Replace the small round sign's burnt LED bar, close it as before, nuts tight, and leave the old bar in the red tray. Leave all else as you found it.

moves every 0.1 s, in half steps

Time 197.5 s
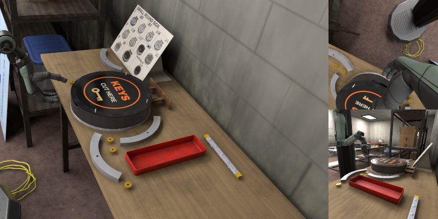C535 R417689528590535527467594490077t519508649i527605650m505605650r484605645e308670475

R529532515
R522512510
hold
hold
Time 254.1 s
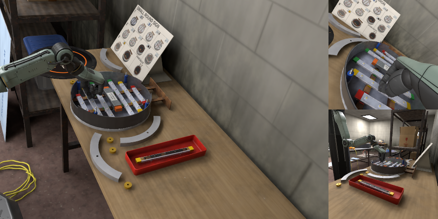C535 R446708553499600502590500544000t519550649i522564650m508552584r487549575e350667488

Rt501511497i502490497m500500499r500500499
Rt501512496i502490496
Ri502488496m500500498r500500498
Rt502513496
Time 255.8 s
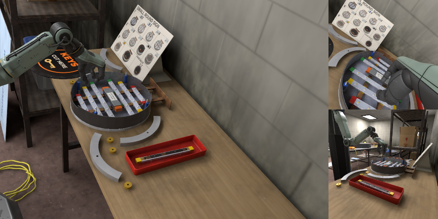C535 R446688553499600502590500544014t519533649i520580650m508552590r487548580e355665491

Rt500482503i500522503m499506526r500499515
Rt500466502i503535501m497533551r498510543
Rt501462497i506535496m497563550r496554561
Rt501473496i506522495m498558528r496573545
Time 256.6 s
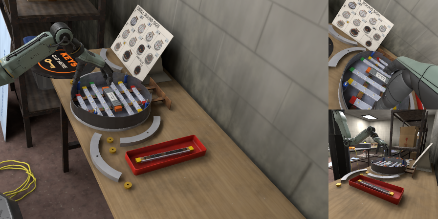C535 R446688553499600502590500544115t520487648i527623650m505625650r484624646e355665491

R500488500t500504501i500496500m500494500r500496499
R498472501499498498500t500507501i500493500m500490500r500491500
R483464517489486496500t499509501i500491500m500490500r500490500
R460466537477470493500t499510500i500491500m500490500r500490500
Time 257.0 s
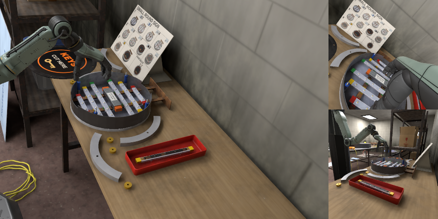C535 R444683554501600499588500548101t520495649i527615650m505615650r484615645e356665493

R440494553467456491500t500510500i500490500m500490500r500490500
R428530560460448488500t500511500i500490500m500489500r500490500
R422548560456444487500t500511500i500490500m500489500r500489500
R421548555455444485500t500511500i500490500m500489500r500489500
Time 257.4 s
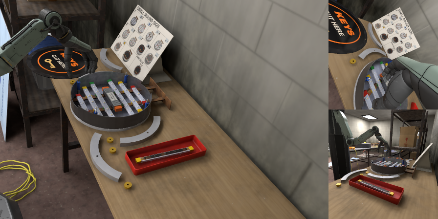C535 R428688566519593469561513578070t519510649i527600650m505599650r484599645e352664499

R420544551456442484500t500510500i500489500m500490500r500489500
R421542548459442484500t500510500i500489500m500490500r500490500
R421538543459442484500t500510500i500489500m500489500r500490500
R422532540459442484500t500510500i500493500m500490500r500495500
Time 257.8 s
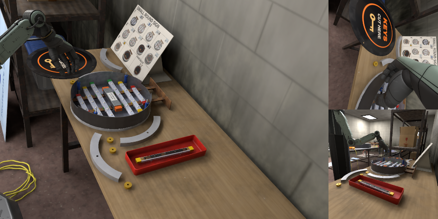C535 R412696576547576455526536589044t519523649i527586650m505585650r484586645e343665502

R422528537459442481500t500510500i500494500m500495500r500495500
R421526535461442480500t500501500r500496500
R421524533461442480500t501507498i500492498m500496499
R421520530461442480500t500502500i500498500m500499500
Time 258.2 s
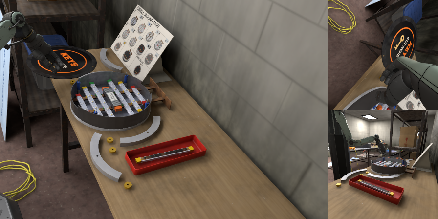C535 R396701584577553463496562579029t520531648i527578649m505580650r484582645e336666502

R420518528460444478500t500503500i500498500m500499500
R420516528460444476500t501511498i500495499m500497499
R419514527462444474500t500501500i500502500m500501500
R416512523462444474500t499497501
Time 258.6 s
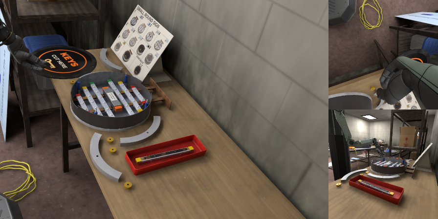C535 R379703591595528489481584550024t520536648i527578649m505580649r484581645e329667501

R415510522463444473500m500502501
R414508520462444472500
R413506519463446470500
R413508519465448469500
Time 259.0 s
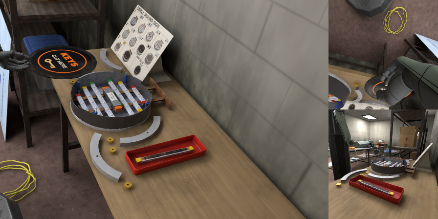C535 R359703597596507525488598517030t519532649i527581650m505581650r484581645e323668499

R428524525469454474500
R449546536475464479500
R477564544486478488500
R501572546495492497500
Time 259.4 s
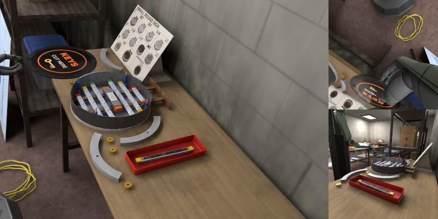C535 R350712605589500545500600500030t519532649i527581650m505581650r484581645e319666502

R513564538
R511550530
R508532517
R505514506
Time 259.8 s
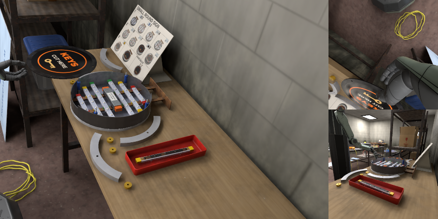C535 R352724612589499546501600500030t519532649i527581650m505581650r484581645e318663512

hold
hold
R516500507
R532500518
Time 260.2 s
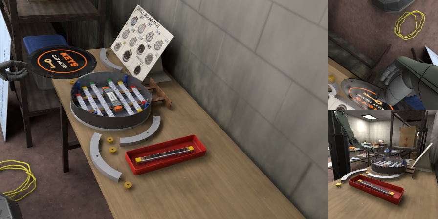C535 R354724613589500546500600500030t519532649i527581650m505581650r484581645e318662513

R548500525
R559500529
R554498529
R540500522
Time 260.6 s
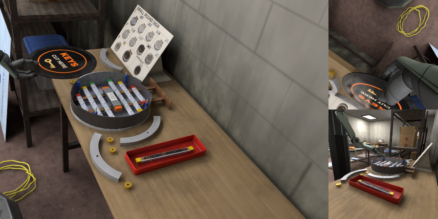C535 R365724619589500546500600500030t519532649i527581650m505581650r484581645e321660518

R522500511
hold
hold
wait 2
Rt500505500i500497500m500496500r500497500
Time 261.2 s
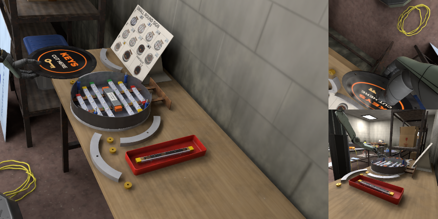C535 R367724620589500546500600500030t519532649i527581650m505581650r484581645e322660520

Rt500507500i500496500m500494500r500495500
Ri500495500m500494500r500495500
Rt500505500i500495500m500494500r500495500
Rt500505500i500495500m500494500r500495500
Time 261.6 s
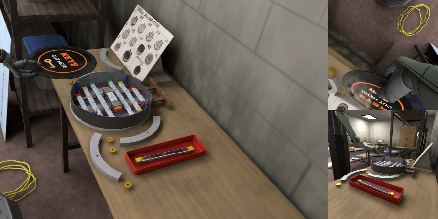C535 R367724620589500546500600500018t519538649i527576650m506575650r484576645e322660520

Rt500505500i500495500m500494500r500495500
Rt500505500i500495500m500494500r500495500
Rt500505500i500495500m500494500r500495500
Rt500505500i500495500m500494500r500495500
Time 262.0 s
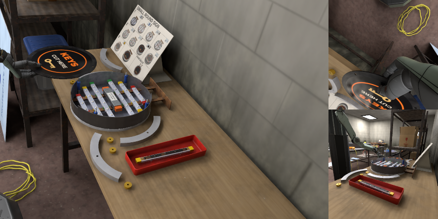C535 R367724620589500546500600500004t519545649i527569650m505567651r484569645e322660520

Rt500505500i500495500m500499499r500495500
R501496502502500496500t500501500i500495500r500495500
R501492502506498488500t501511496i500495498m500494497r500498499
R500484500511498481500t504531486i499484493m501487495r501495498
